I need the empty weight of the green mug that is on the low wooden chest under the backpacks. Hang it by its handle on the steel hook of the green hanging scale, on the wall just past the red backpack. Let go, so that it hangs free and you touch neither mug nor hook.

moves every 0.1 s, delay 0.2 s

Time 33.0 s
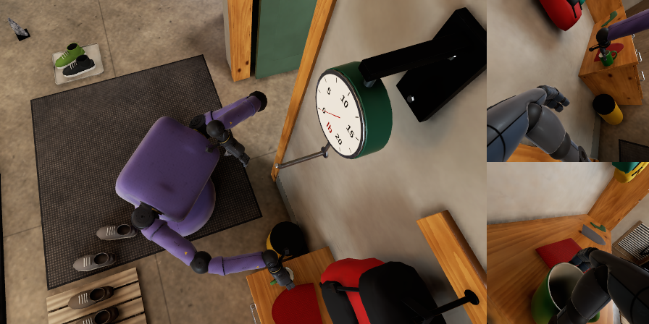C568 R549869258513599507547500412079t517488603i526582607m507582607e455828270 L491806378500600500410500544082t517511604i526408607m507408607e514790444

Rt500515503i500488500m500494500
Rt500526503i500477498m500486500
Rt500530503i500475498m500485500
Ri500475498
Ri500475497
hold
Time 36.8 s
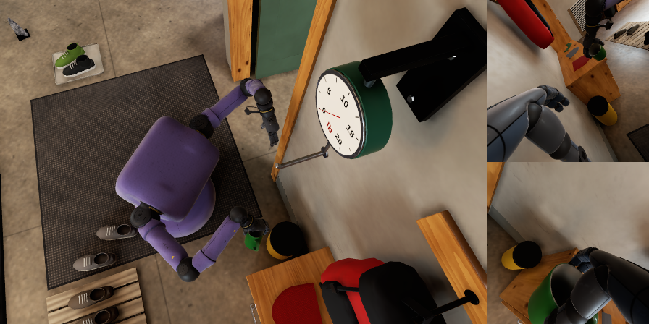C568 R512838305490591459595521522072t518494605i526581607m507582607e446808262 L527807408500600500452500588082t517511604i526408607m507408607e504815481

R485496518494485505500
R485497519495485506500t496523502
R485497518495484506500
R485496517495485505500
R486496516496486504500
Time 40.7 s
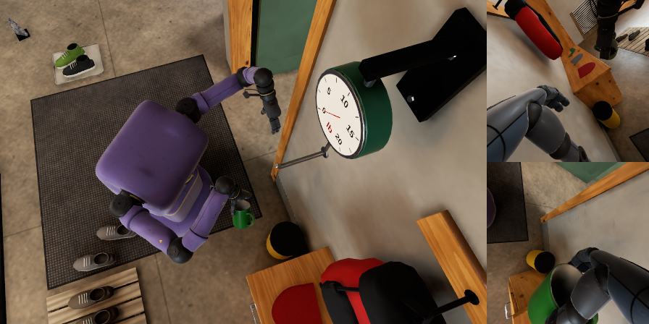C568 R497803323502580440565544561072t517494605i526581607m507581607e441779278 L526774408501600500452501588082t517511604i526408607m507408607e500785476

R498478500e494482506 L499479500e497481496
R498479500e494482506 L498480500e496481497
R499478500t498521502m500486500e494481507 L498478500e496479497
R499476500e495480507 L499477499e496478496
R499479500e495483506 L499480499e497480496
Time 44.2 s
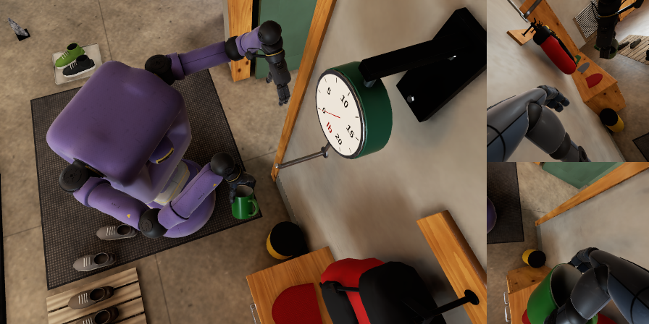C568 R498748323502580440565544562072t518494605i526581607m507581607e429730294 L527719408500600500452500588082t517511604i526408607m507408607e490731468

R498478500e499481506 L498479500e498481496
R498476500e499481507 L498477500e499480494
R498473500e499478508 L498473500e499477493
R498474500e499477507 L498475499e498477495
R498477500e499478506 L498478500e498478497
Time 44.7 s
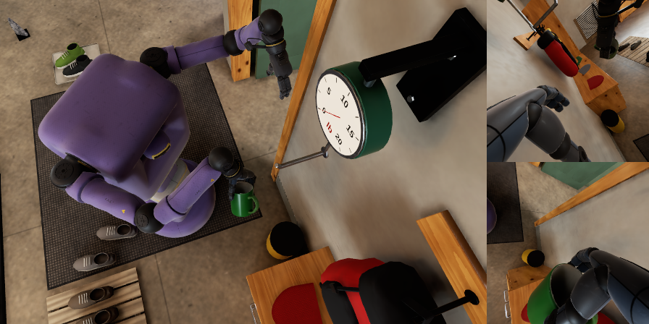C568 R498736323502580441565544562072t518494605i526581607m507581607e428720296 L527707408500600500452500588082t517511604i526408607m507408607e489721466

R498479500e499480505 L498479500e498480497
R498479499e499480505 L498479499e498480497
R498478499e499479505 L498479499e498479497
R498476500e499477505 L498476500e498477497
R498476501e499477505 L498476500e498477497
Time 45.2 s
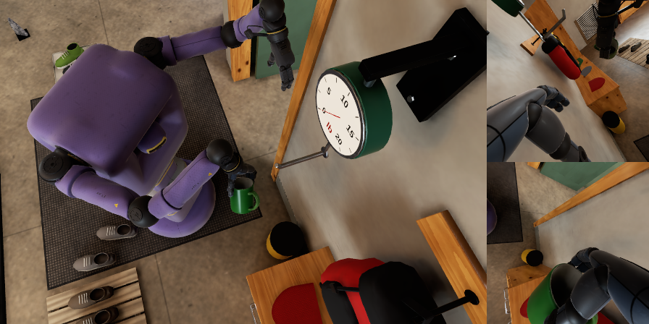C568 R498725323502580440565544562072t518494605i526581607m507581607e427709298 L527696408500600500452500588082t517511604i526408607m507408607e488709465

R498476500e500477505 L498477500e499477497
R499478500e500479505 L498479499e499479497
R499481500t497521502i500475497e500482504 L498482499e500482497
R498481500e500482503 L498482499e500482497
R498478499e500480503 L498479500e499480497
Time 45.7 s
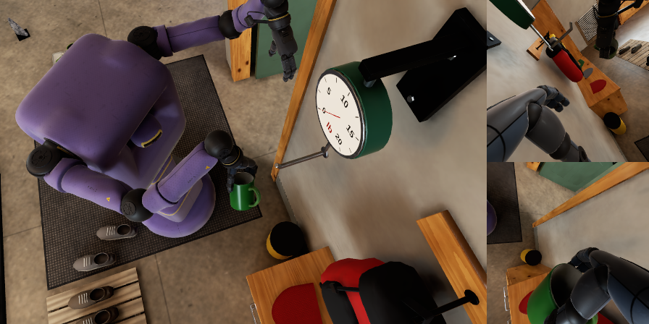C568 R498713323502580441565544562072t518494605i526581607m507581607e427698300 L527684408500600500452500588082t517511604i526408607m507408607e487697464

R498481499e500482503 L498481500e499482498
R497483500e500483503 L498483500e500483497
R498481500e500481503 L498482499e500482497
R498477500e500478504 L498478499e500478497
R498477500e500478504 L498477500e500477497
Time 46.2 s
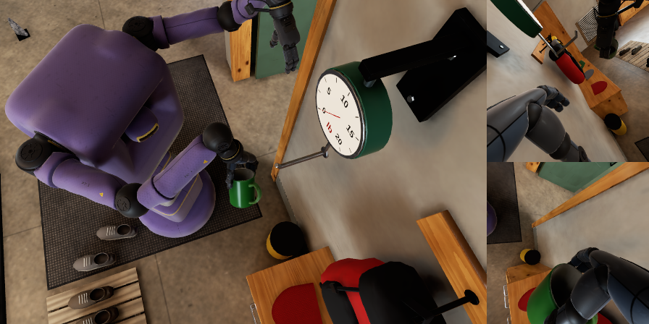C568 R498703323502580440565544562072t518494605i526581607m507581607e426688301 L527674408500600500452500588082t517511604i526408607m507408607e487687463

R498478500e500479504 L498478500e500479497
R498479500e501480504 L498479500e500480497
R498478500e501479504 L498479499e500479497
R498480500e501481503 L498481499e500481498
R497479500e501480503 L498480500e500481498
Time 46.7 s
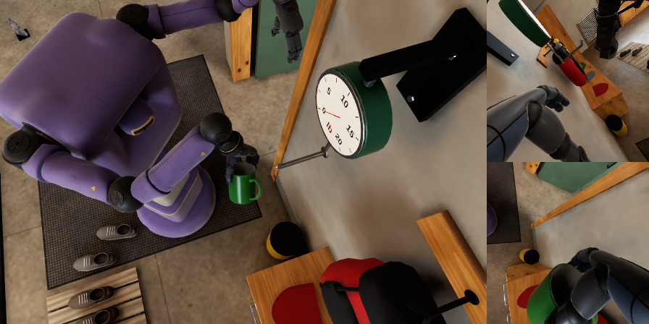C568 R498692323502580440565544562072t518494605i526581607m507581607e426677302 L527662408500600500452500588082t517511604i526408607m507408607e486676462

R497478500e501479503 L498479500e500480498
R498479500e501480503 L498480499e500480497
R498481499e501482503 L497481499e501481496
R498480499e501481503 L497480500e501480497
R498480500e501481503 L498480500e500481498
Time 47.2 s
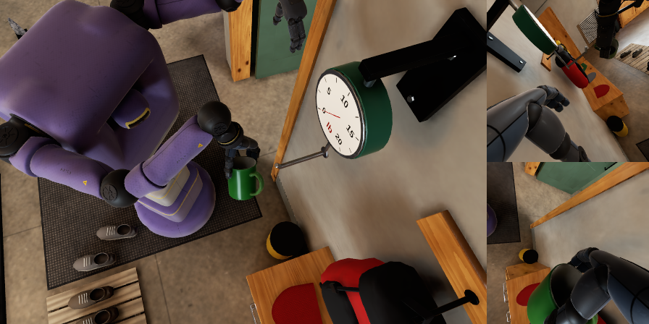C568 R498681323502580441565544562072t518494605i526581607m507581607e426667303 L527652408500600500452500588082t517511604i526408607m507408607e486666462

R497480500e501481503 L498480500e501480497
R497480500e501481503 L497480500e501481497
R498480500e501481503 L497480500e501482496
R498481500e501482503 L498482499e501482497
R498484499e501485502 L498485499e500484500
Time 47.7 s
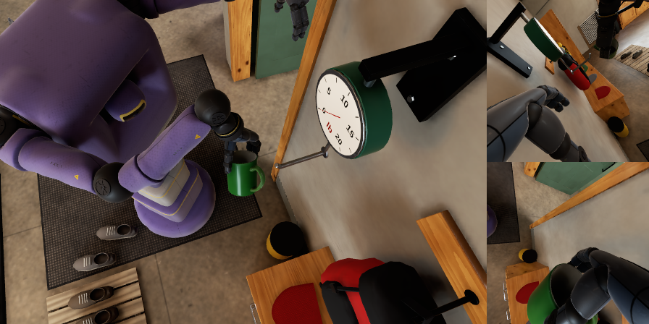C568 R498671323502580441565544562072t518494605i526581607m507581607e426657304 L527641408500600500452500588082t517511604i526408607m507408607e486656461

R497489500e501490502 L498490500e500490500
R497493500t496521502i500476498 L498493500
R498496500
hold
hold
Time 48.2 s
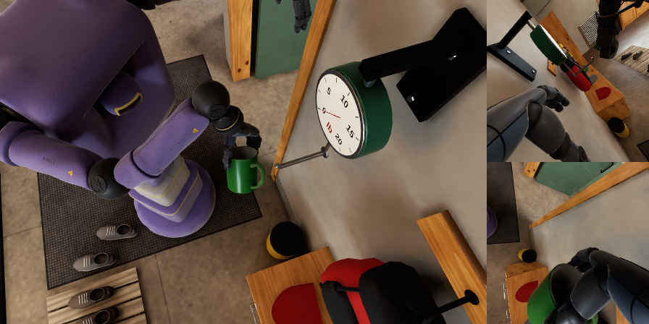C568 R498666323502580441565544562072t517494605i526581607m507581607e426653304 L527637408500600500452500588082t517511604i526408607m507408607e486651461

hold
hold
R501498503500498500500
R504499505500496500500
R508500508500494499500e503490507
R511501510500493499500e501487507
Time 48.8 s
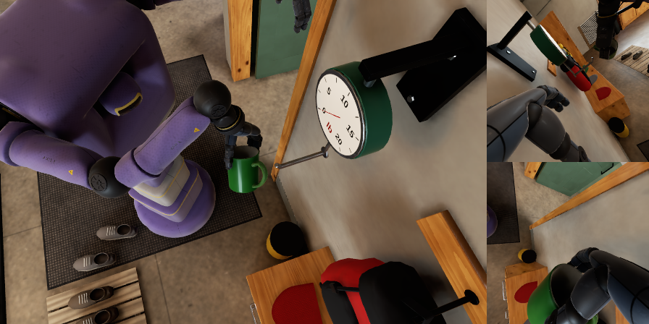C568 R499666324504581441563544564072t517494605i526581607m507581607e427653305 L527637408500600500452500588082t517511604i526408607m507408607e486651461

R511503509500494499500e501489508
R510507507500496499500e501493508
R510509506e503491510
R510510505e503492512
R507509505499501499500e503496511
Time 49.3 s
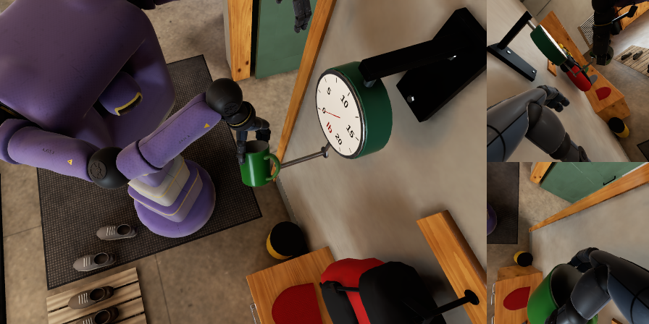C568 R507670329510581442558543569072t517494605i526581607m507581607e428647309 L527637408500600500452500588082t517511604i526408607m507408607e486651461

R505507504498503498500e501500509
R503506503498505497500e502499507
R503505503498506496500e500498505
R503505503499506495500e501496503
R504505503499506493500e501498501
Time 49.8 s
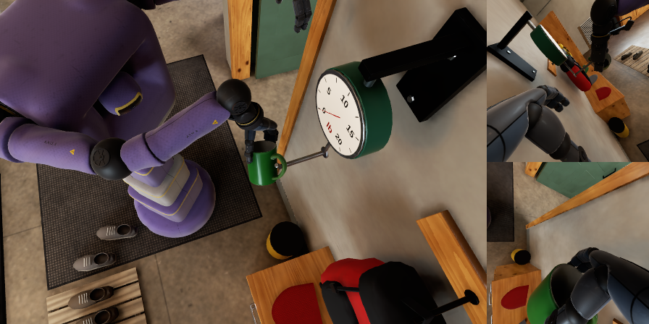C568 R511674331509579439564542564072t517494605i526581607m507581607e429646313 L527637408500600500452500588082t517511604i526408607m507408607e486651461

R505504502499508490500e499498497
R506505503500509488500e499497496
R507504503501510487500e500497498
R508505502500510486500e500501499
R509506501495506485500e499504499
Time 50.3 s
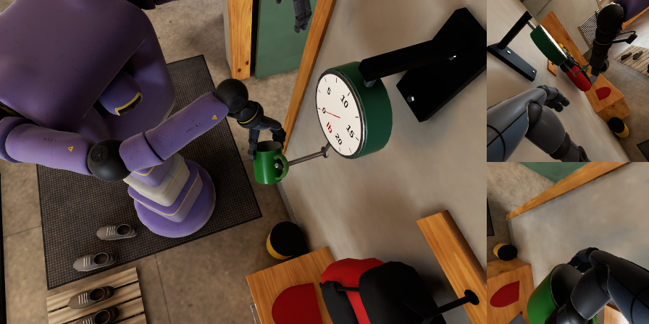C568 R515678333513577438580529553072t517494605i526581607m507581607e428645311 L527636408500600500452500588082t517511604i526408607m507408607e486650461

R509507501491502485500
R509507501489501486500
R509507500488500487500
R508508500489500488500e503515506
R507508499490500489500e503517506
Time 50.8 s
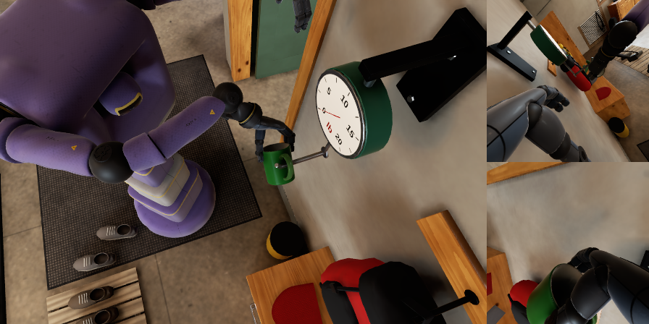C568 R522682333528561426588513545072t517494605i526581607m507581607e429648311 L527636408500600500452500588082t517511604i526408607m507408607e486651461

R506507499491500490500e503516506
R505506499493499492500e502514506
R503505500495499495500
R500504499496500497500
R499503499497500498500
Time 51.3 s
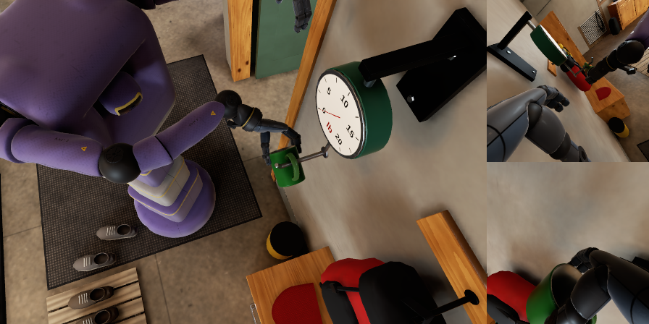C568 R527685333538545419590505544072t517494605i526581607m507581607e429655314 L527636408500600500452500588082t517511604i526408607m507408607e486650461

R499501499498500498500e502508504
R499500499
hold
hold
R497499500t498522502
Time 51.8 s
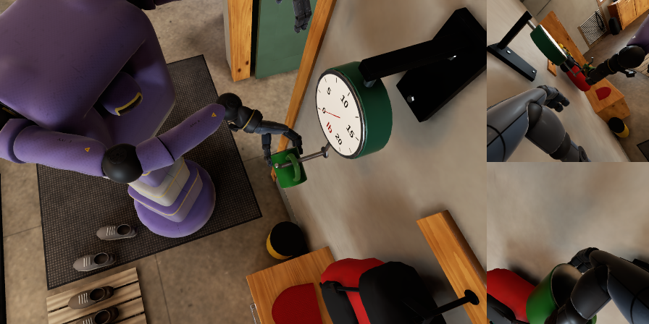C568 R528687333539542418590504544072t517494605i526581607m507581607e430658314 L527636408500600500452500588082t517511604i526408607m507408607e486651461

hold
hold
R497499499
R496499498
hold
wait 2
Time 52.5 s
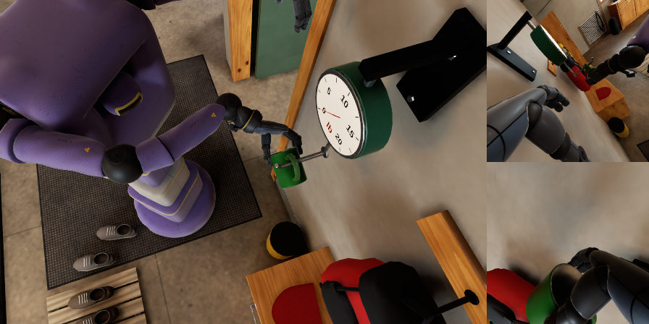C568 R527687333539542418590504544072t518494605i526581607m507581607e429658314 L527636408500600500452500588082t517511604i526408607m507408607e486651461

R498500500t498511502i500488500m500493500
Rt499500500i500501500m500501500
R496499504t500498500i500502500m500502500
R493496508t500496500i500504500m500504500
R491492515t500492498i500510499m500510499
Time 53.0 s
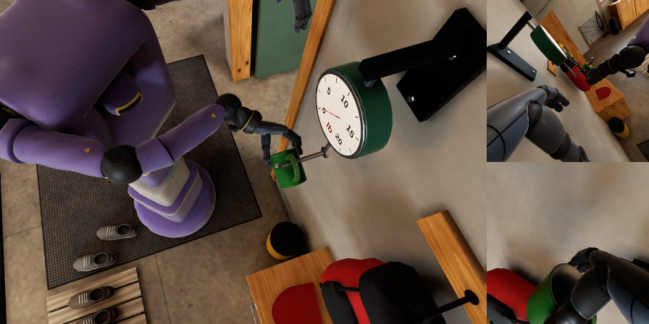C568 R527687333538542418590504544075t518493604i526583607m507583607e430658314 L527636408500600500452500588082t517511604i526408607m507408607e486651461

R489490520t498487493i500515495m500518493
R486488523t499490494m500515494
R482487523t500495497m500508496
R471487517t501500500i500502499
R460490509t501501501e495493480
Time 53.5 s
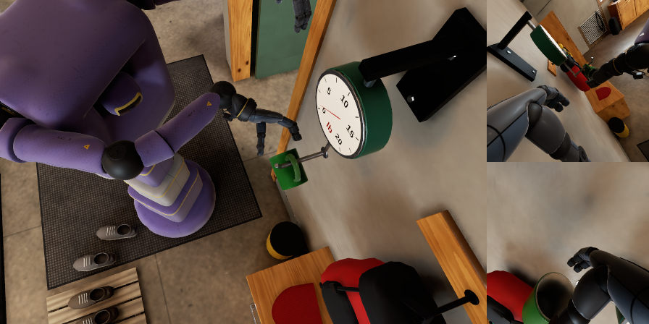C568 R522682343539542418590504544083t516479599i526599603m507599603e430655316 L527636408500600500452500588082t517511604i526408607m507408607e486651461

R455492501e493493476
R456494497t500501500e493494478
R462496496
R470497497
R478498498
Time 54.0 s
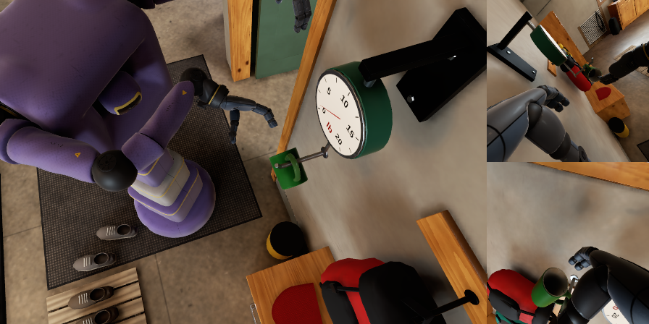C568 R502678346539542418589503545083t517480600i526600602m507600602e427652305 L527636407500600500452500588082t517511604i526408607m507408607e486650461

R485498499
R492499499
hold
hold
hold
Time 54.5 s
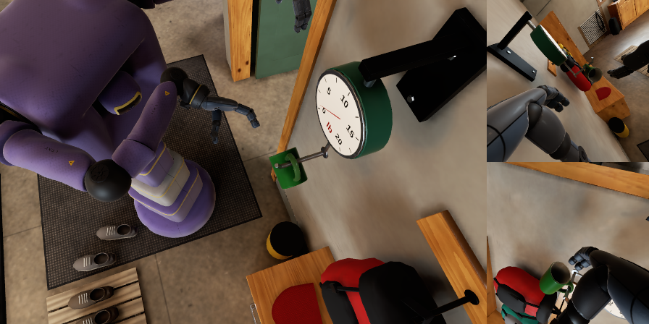C568 R494677345539542418590504544083t517481600i526600602m507600602e425652302 L527636408500600500452500588082t517511604i526408607m507408607e486650461

hold
hold
hold
hold
hold
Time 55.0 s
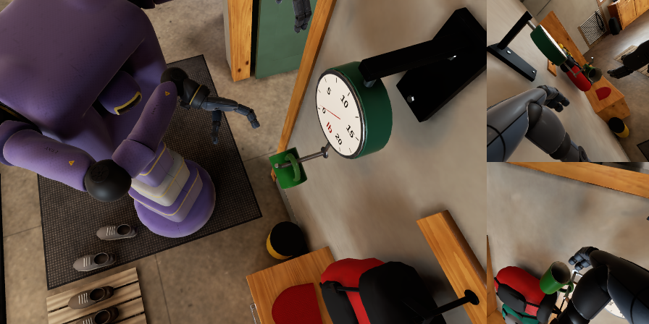C568 R494677345539542418590504544083t517481600i526600602m507600602e426652302 L527636408500600500452500588082t517511604i526408607m507408607e486650461

hold
hold
hold
hold
hold
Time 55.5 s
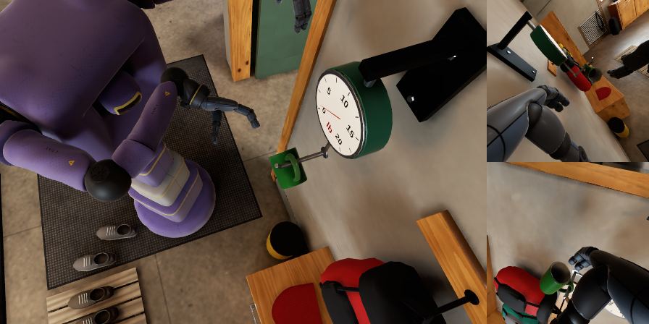C568 R494677345539542418590504544083t517481600i526600602m507600602e426652302 L527636408500600500452500588082t517511604i526408607m507408607e486650461

hold
hold
hold
hold
hold
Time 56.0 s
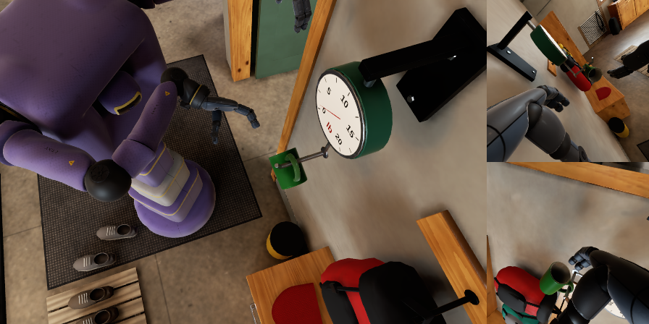C568 R494677345539542418590504544083t517481600i526600602m507600602e426652302 L527636408500600500452500588082t517511604i526408607m507408607e486650461

hold
hold
hold
hold
hold
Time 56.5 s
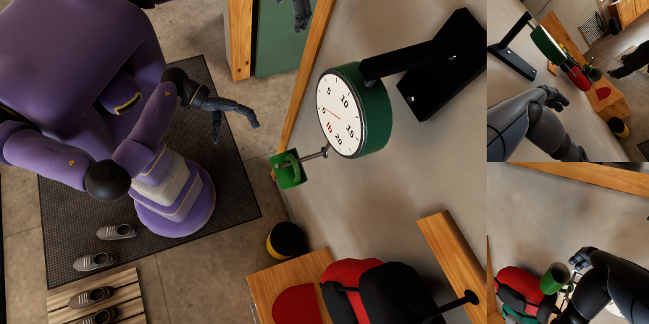C568 R494677345539542418590504544083t517481600i526600602m507600602e426652302 L527636408500600500452500588082t517511604i526408607m507408607e486650461

done
